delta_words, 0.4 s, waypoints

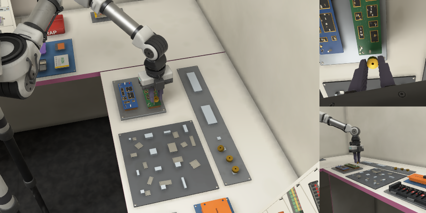R -18 956 949, 0 100 0, 93 0 37, 20. Base. Camera 1018, 0 73 69, 100 0 0

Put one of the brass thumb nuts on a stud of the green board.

R left 4 away 2 ccw 3 close 20 B500500500
